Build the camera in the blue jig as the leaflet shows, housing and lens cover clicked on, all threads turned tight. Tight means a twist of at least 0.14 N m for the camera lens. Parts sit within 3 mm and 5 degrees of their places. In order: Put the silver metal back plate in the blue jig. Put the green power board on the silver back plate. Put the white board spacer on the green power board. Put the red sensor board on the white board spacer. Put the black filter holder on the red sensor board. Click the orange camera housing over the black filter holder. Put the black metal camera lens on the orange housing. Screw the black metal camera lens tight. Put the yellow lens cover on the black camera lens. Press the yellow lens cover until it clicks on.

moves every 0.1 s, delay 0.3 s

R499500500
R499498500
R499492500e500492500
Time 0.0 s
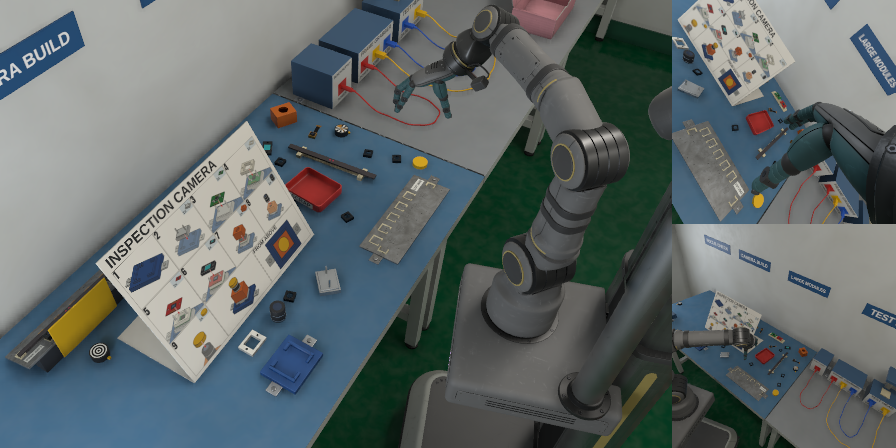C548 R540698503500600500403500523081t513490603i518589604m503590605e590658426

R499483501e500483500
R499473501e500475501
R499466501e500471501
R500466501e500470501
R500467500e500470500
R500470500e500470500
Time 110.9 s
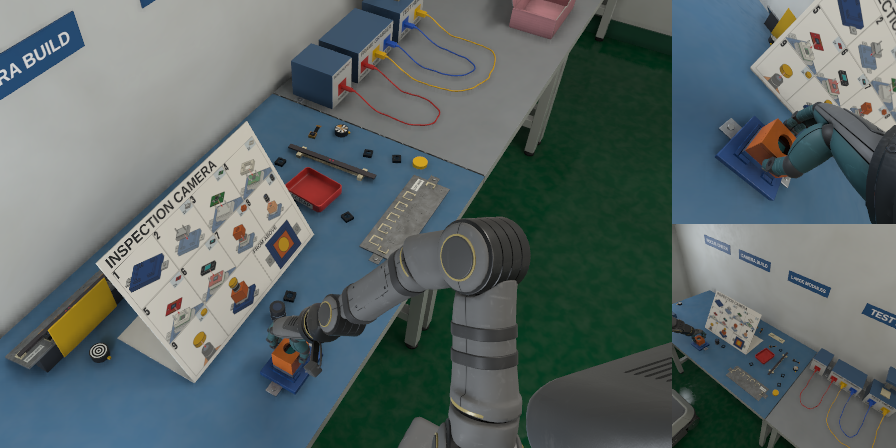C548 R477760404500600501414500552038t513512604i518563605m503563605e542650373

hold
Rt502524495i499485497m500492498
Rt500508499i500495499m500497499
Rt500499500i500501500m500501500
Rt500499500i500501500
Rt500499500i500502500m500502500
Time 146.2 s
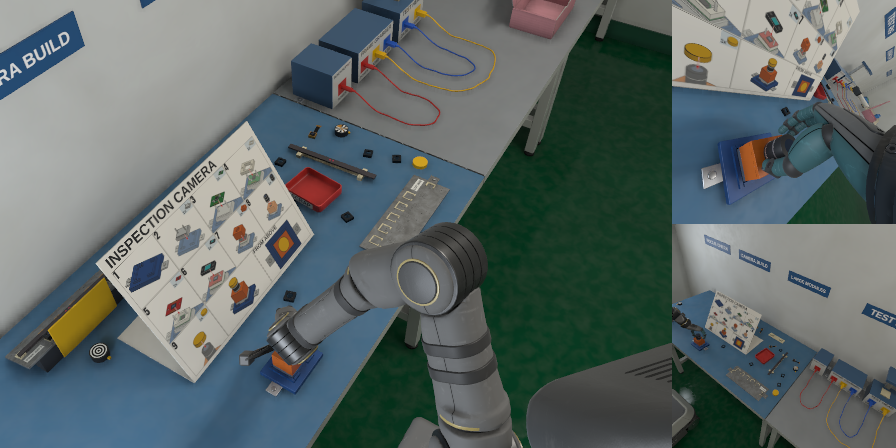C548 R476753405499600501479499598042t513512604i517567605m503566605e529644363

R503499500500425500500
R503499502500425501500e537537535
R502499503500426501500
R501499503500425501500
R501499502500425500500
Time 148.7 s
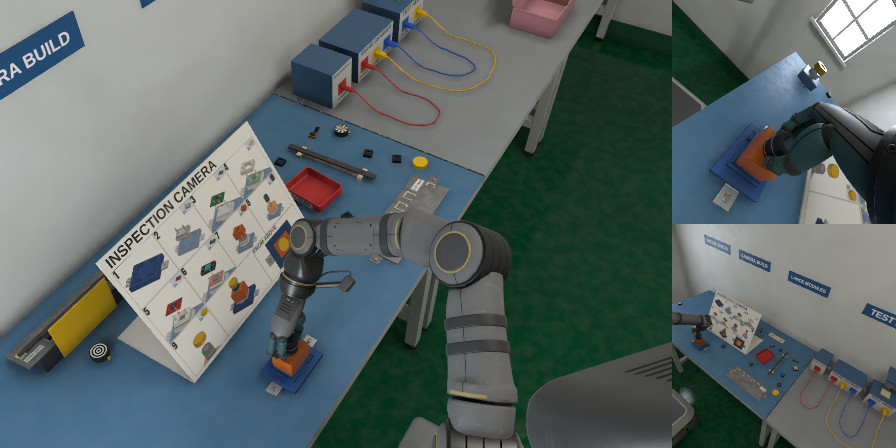C548 R477753403500600500447500415029t513515604i517557605m504556605e543668387

Rt501517497i500491497m500497498
Rt501518497i499490497
R500499501500505500500t501515497m500496498
R500499500500515500500t501516497i499489497m500494498
R499500500500531500500i500489497
R499500500500548500500
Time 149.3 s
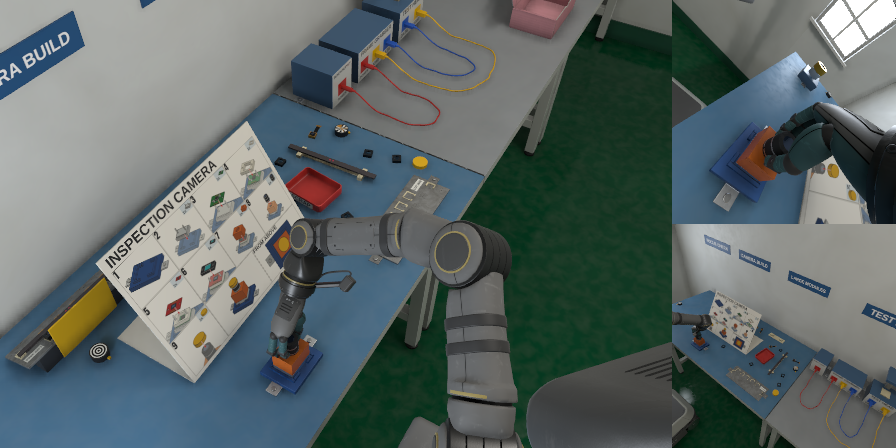C548 R477753403500600500447500415025t513517604i517555605m503554605e543668387

R499500501500562500500
R499500501500570501500
R499500501500574501500t502518496
R500500501500575501500t503520495i499489496m501494498
R500500501500576500500t504522494i499487496
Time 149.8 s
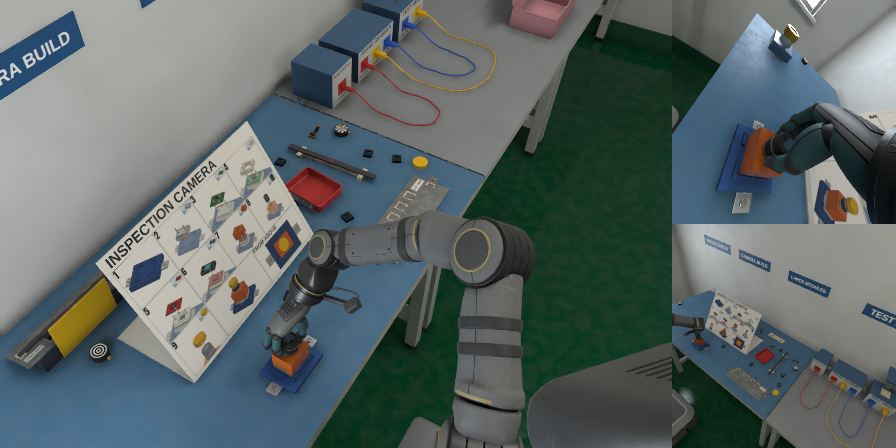C548 R476753403501600500413501451024t512517605i518554605m503553605e549662383

R501501501500576500500t504523493i499487495m500493497
R501501501501576500500
R500500502501575500500t505522494i499486495m500492497e443478466
R500499502501575500500
R501499502501576500500
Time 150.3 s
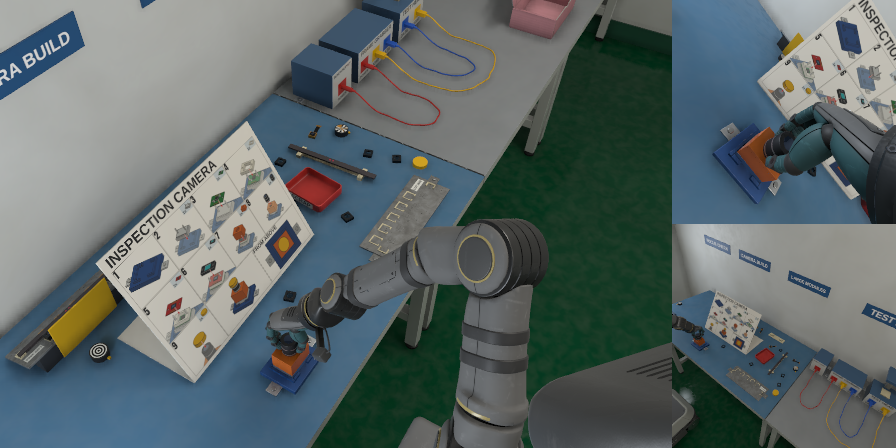C548 R476753404500600499411501546024t511518604i518554605m503554605e547648371

R501500500500576499500e461509500
R501501498500576499500
R501501497499575499500
R500501497499575499500
R499501497499575499500
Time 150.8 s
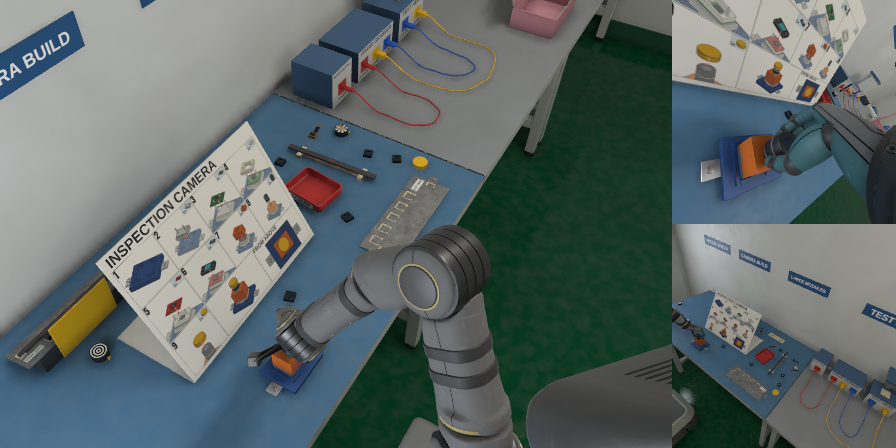C548 R477753405499600500490499599024t512517604i518554605m503553605e528643362

R499501497499575500500
R499501498500575500500
R498501498500575500500
R498501498500575500500
R498501498499575500500
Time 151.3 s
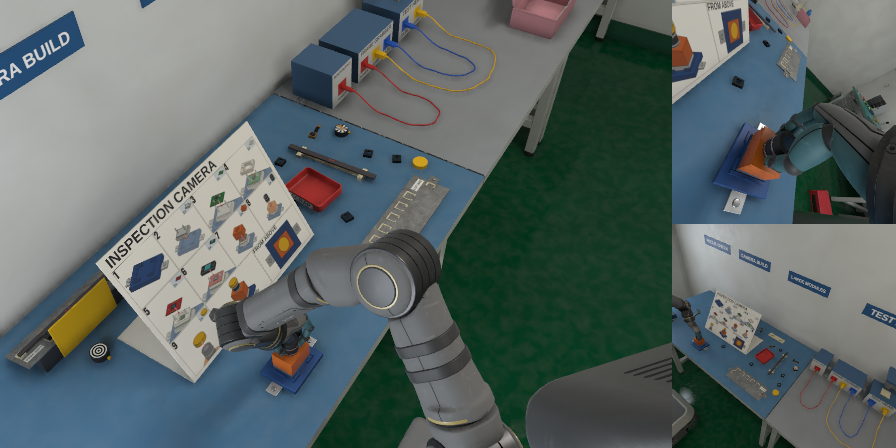C548 R478753405500600500578500563024t513517604i518554605m503553605e516653368

R498501499499570500500
R498501499499560500500e504525518
R497501500500545500500
R497501500500527501500
R498501500500514501500t508522494
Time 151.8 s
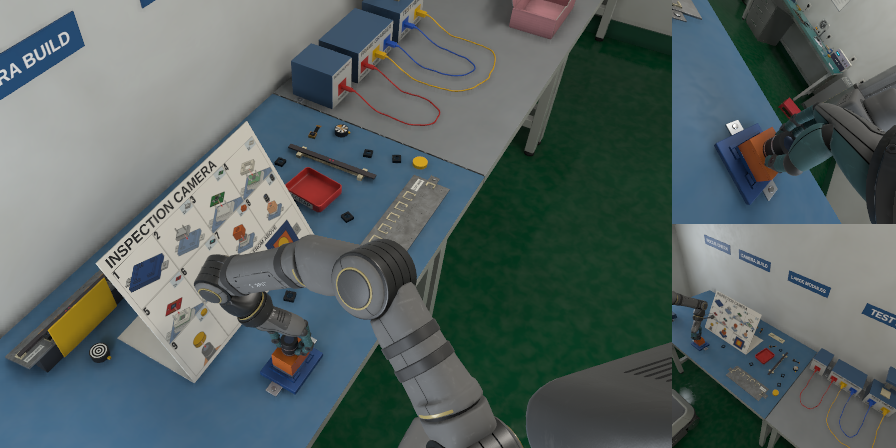C548 R478753404500600500596500472024t511518604i518554605m503554605e510665376

hold
hold
hold
Rt511522494
R498501501500502501500e503504504
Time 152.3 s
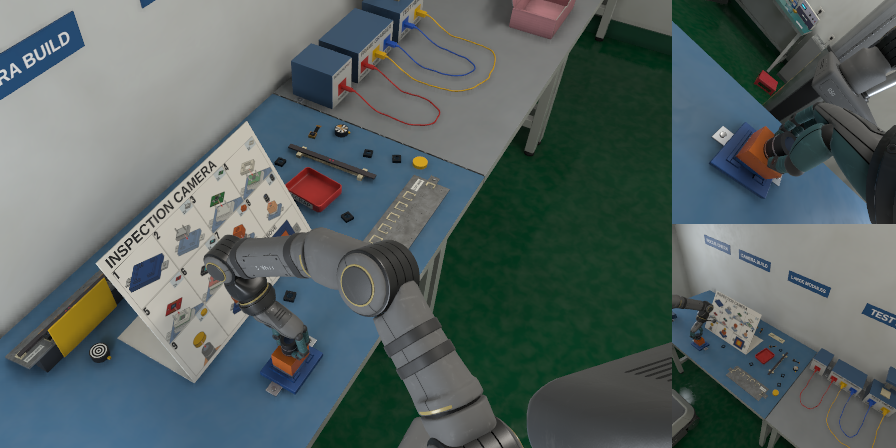C548 R478753404501600500583499444023t509518604i518554605m503554605e512669379

R498501501500506501500e507506507
R498501501500509501500
hold
hold
R498501500501502500500t511522494
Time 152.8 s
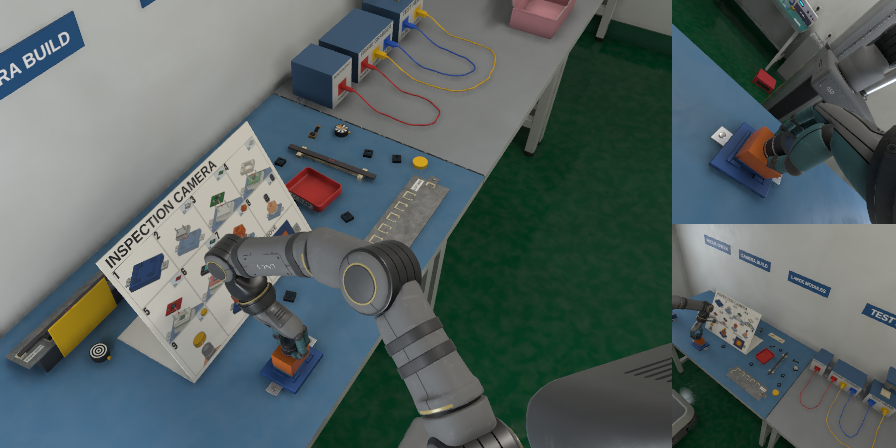C548 R478753404500600500581499441023t510518604i518554605m503554605e513670380

hold
hold
hold
Rt506513497i499492497m500495498
Rt500501500i500499500m500499500
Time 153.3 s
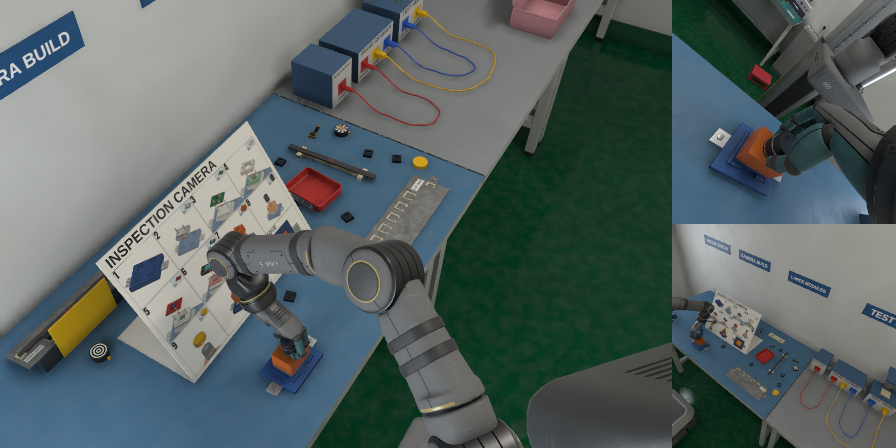C548 R478753404501600500578499437023t511518604i519554605m503554605e514671381

Rt500499500i500501500m500501500
R499501501t500498500i500501500m500502500
Rt500498500i500501500m500502500
Rt500497500i500502500m500503500
Rt501494500i499509500m500510500
Ri499511499
Rt502498500i499508499
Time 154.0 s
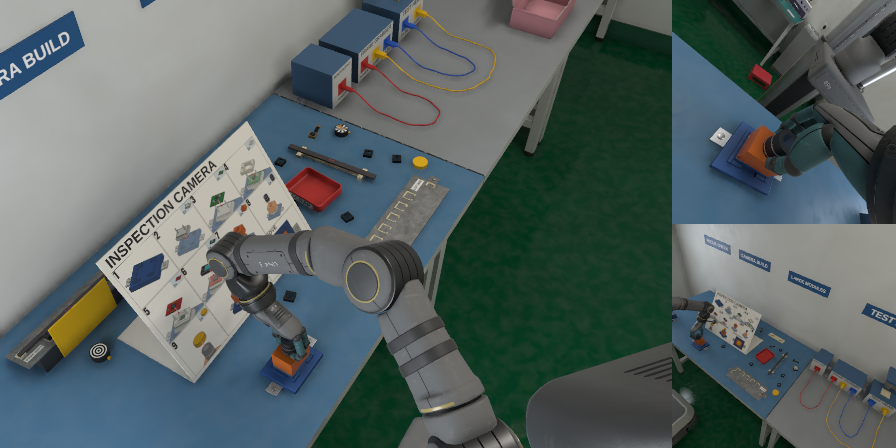C548 R477753404500600500577500437029t511515604i519557606m503556606e514671381

Ri499503500m501503500
Rt501501500
Ri500499500
hold
hold
hold
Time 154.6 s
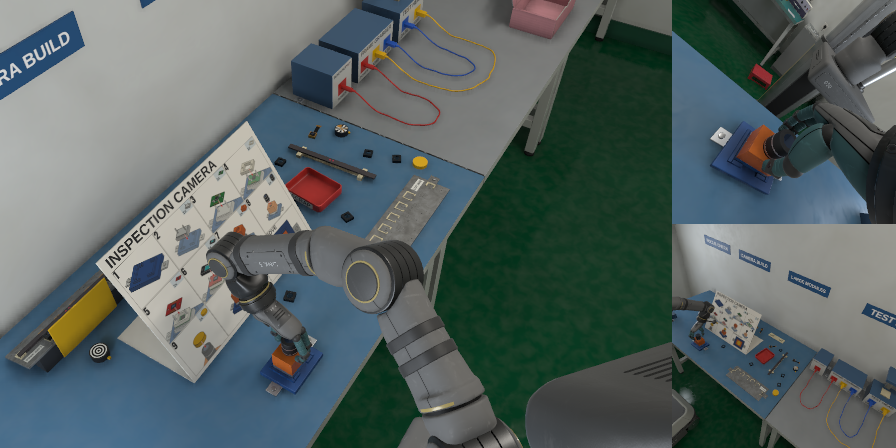C548 R477753404500600500577500437042t512512604i518567605m504567606e514671381

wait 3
R500492500t500495500i500505500m500505499
R500482501
R501466503500497500500m500504500
R505456508500492500500
R514463523500484500500
R525478540500477500500
R534495555499471500500
R538506562499468500500
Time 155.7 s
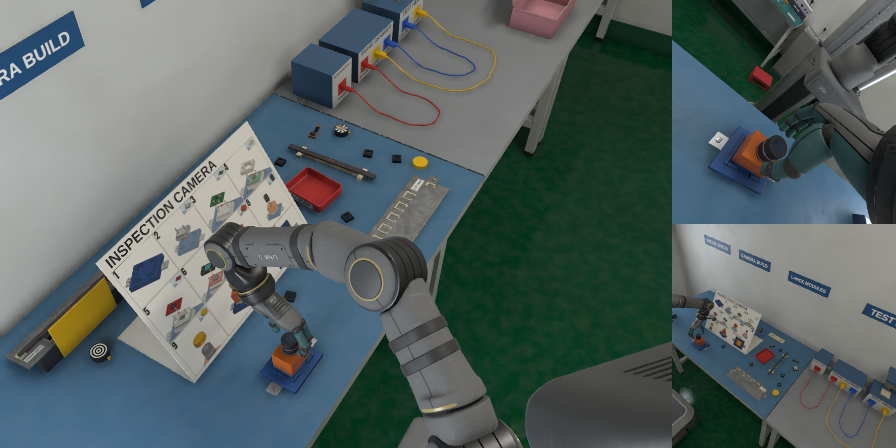C548 R477746405500600500579500439052t512507604i518571605m504572605e515667380

R539512565500467499500
R540515566501467499500
R540516566501467499500
R540516566501466500500
R541516566500466500500
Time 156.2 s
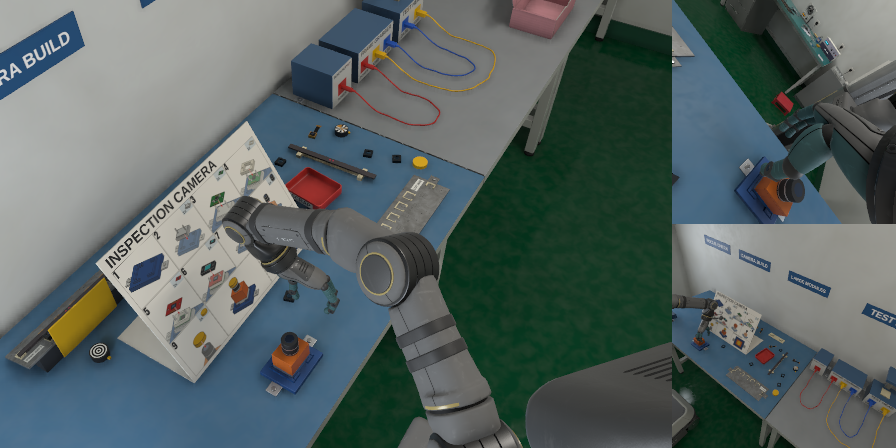C548 R489742423500600499595500469052t512507604i518571605m504572605e519667381

R540516566500466500500
R541516567501466500500
R539516565501467500500
R534514557501471500500
R528511546501477500500
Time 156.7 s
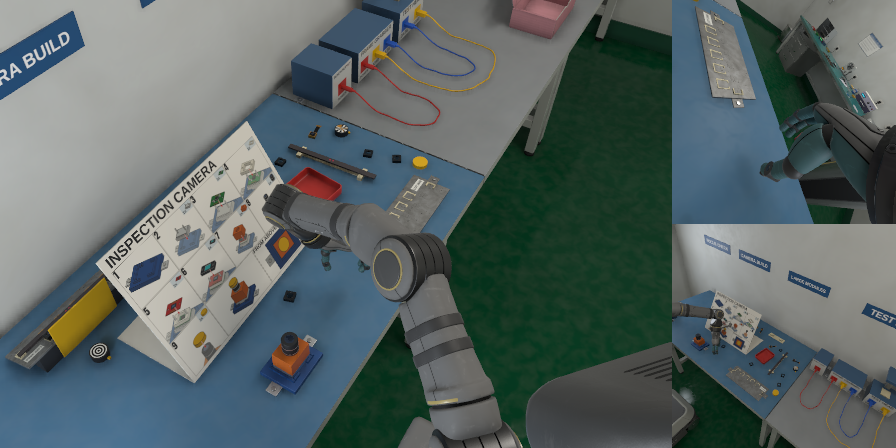C548 R503748448500600499599500512052t512507604i518571605m504572605e524672386

R518507530501485500500
hold
hold
hold
hold
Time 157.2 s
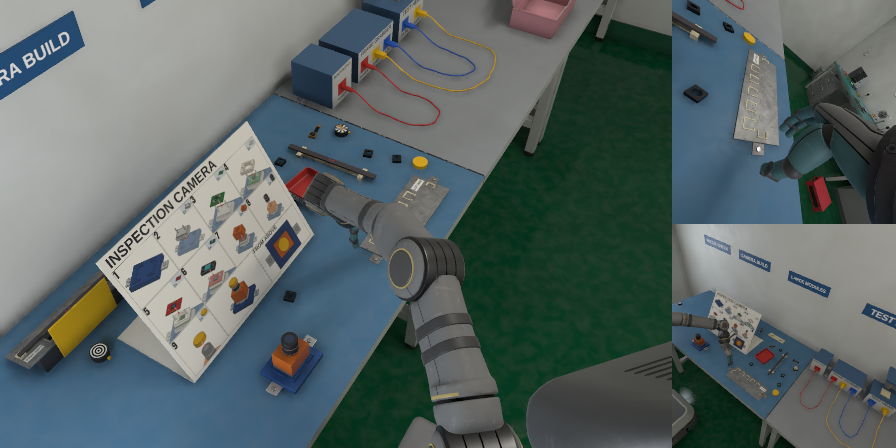C548 R516753468500600499589500546052t512507604i518571605m504572605e530679390

hold
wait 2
B501494500
B502483500
B503470500
B505459500
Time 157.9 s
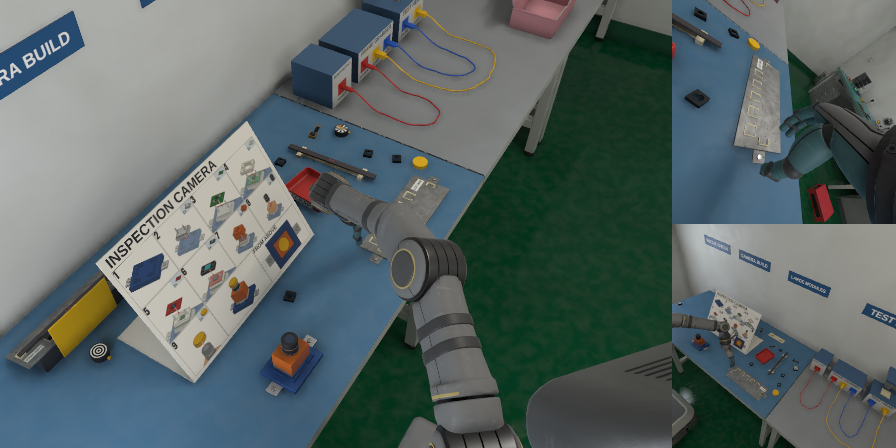C548 R517754470500600500587500549052t512507604i518571605m504572605e530679390

B506449500
B507441500
B507435500
B508431500
B508429500
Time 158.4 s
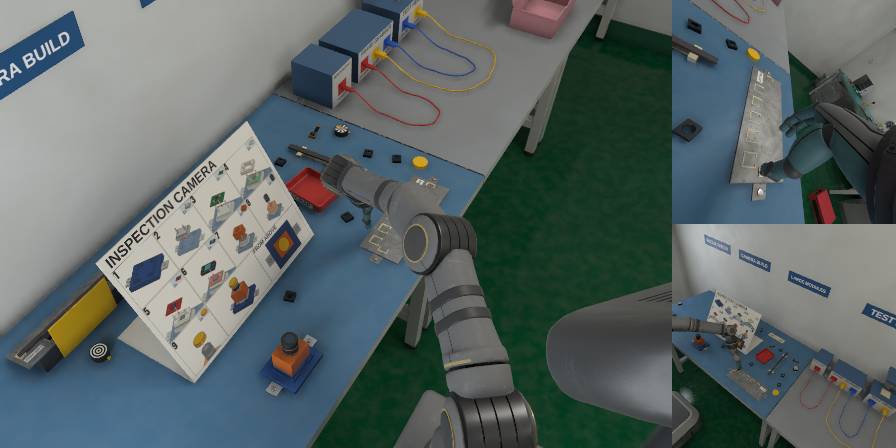C548 R523753484500600500587500549052t512507604i518571605m504572605e537679404

B508430500
R500500500 B508434500
B507441500
B506449500
B505458500
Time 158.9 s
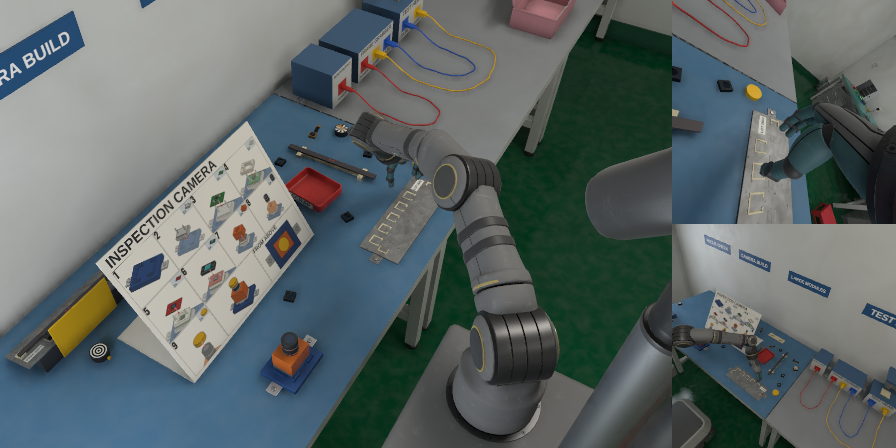C548 R537754516500600500587500549052t512507604i518571605m504572605e551679436

B504469500
B502482500
hold
hold
hold
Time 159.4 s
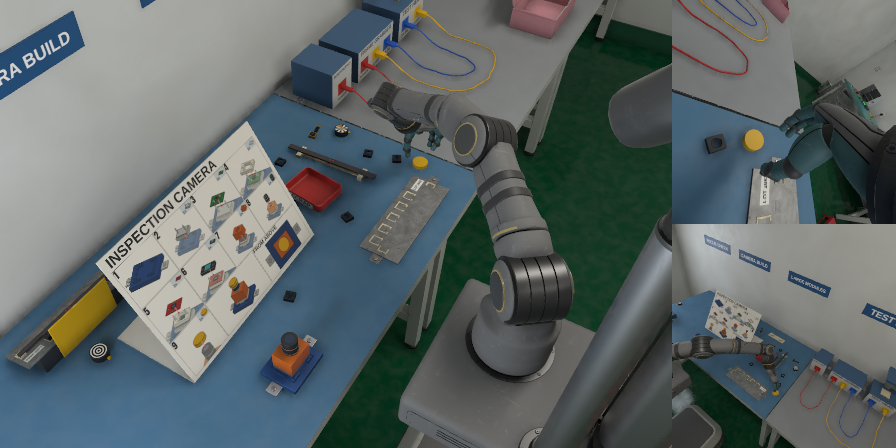C548 R547754539500600500587500549052t512507604i518571605m504572605e561679459

hold
hold
hold
hold
hold
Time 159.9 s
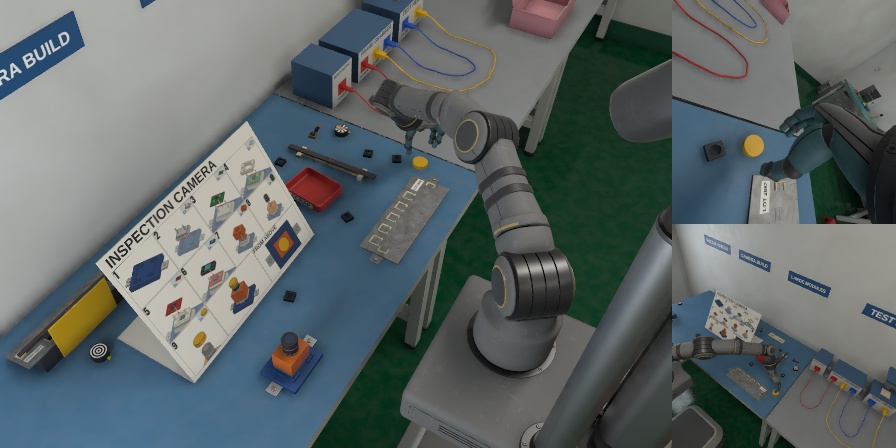C548 R548754540500600500587500549052t512507604i518571605m504572605e561679460

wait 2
R501512504
R503524508
R504534511
R504536511
R503533509
R502528505
R500519503
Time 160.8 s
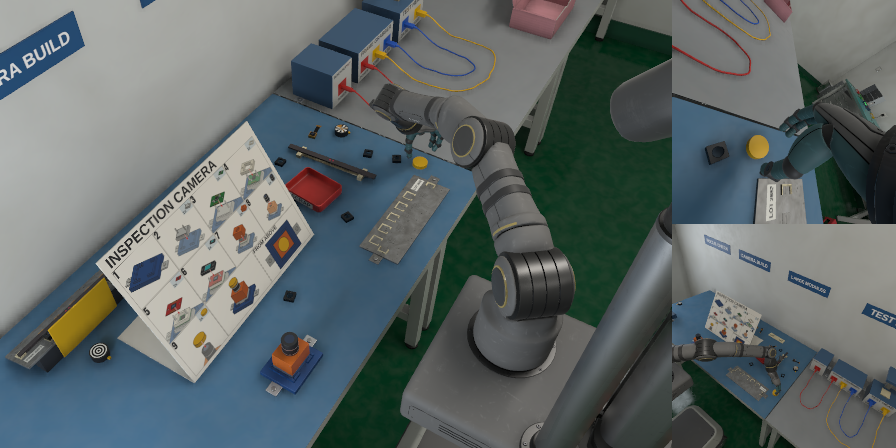C548 R548759542500600500587500549052t512507604i518571605m504572605e560684461

hold
hold
R500501500
hold
Rm500501500
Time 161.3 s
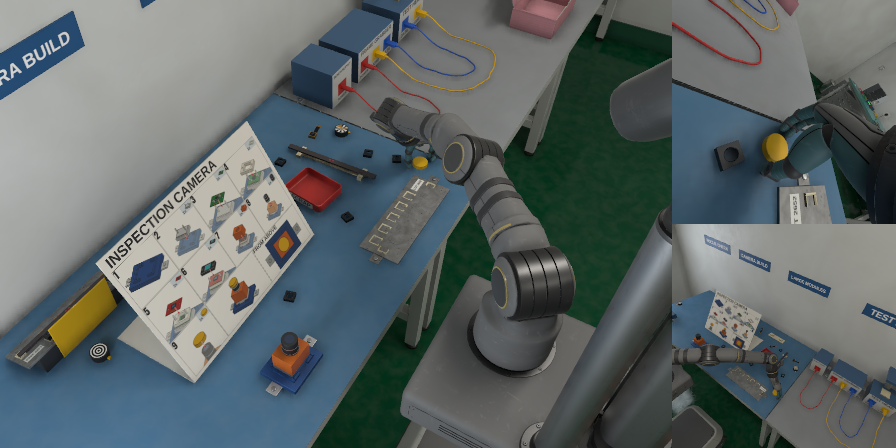C548 R549769544500600500587500549052t512507604i518571605m504572605e558695462

Rt500504500i500497500m500497500
Rt500506500i500494500m500495500
hold
Rt500505500i500495500m500495500
Rt500504500i500495500m500495500
Rt500504500i500495500m500495500
Rt500504500i500496500m500495500
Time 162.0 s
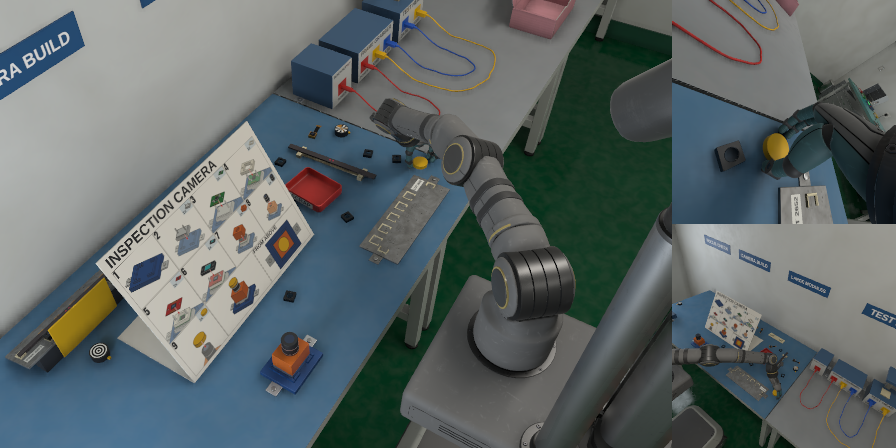C548 R549769544500600500587500549044t512511604i518567605m504568605e558695462

Rt500504500i500496500m500495500
Rt500505500i500496500m500495500
Rt501500500i500501500m500495500
Rt500502500i500499500m499500500
Rt501509498i500495499m500499499
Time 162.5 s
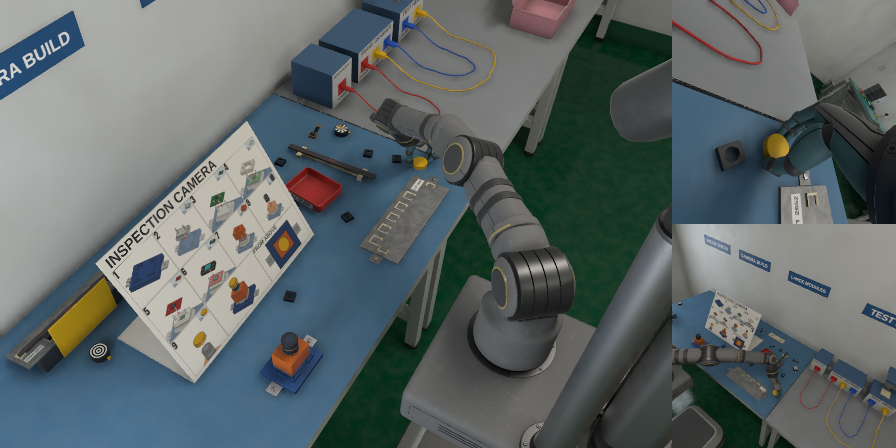C548 R549769544500600500587500549035t512514605i518561605m504561605e558695462

Rt501518497i499490498m500496499
Rt502522495i499487497m501494498
Rt501519496m500493498
Rt501520495i500486496m500491497
hold
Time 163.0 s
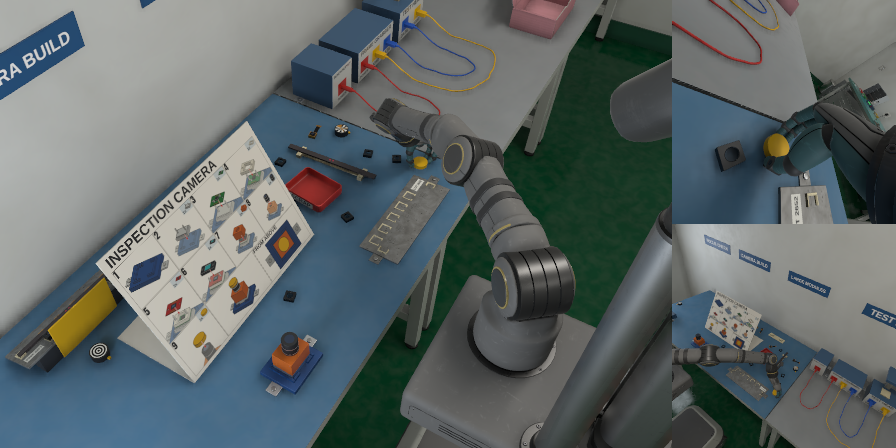C548 R549769544500600500587500549031t513516604i518560605m503560605e558695462

Rm501492498
hold
hold
R500491500
R498481498
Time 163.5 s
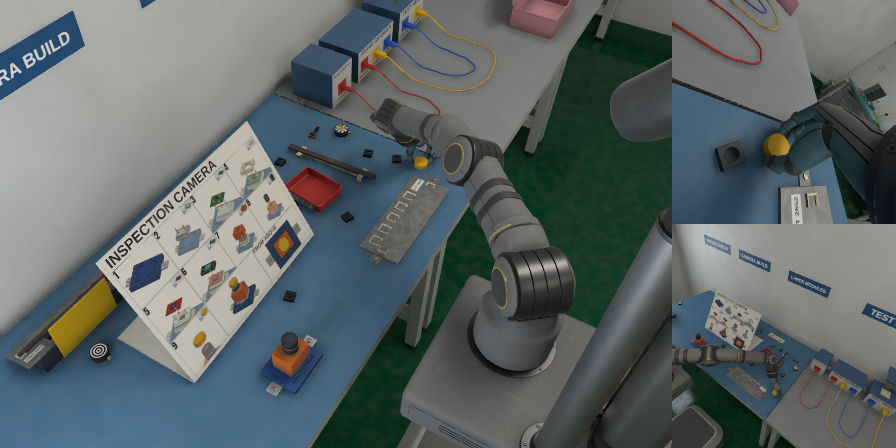C548 R549769544500600500587500549029t513517604i519559605m503559605e558695462

R492468488
R483461473
R472464455
R463472441
R458480432
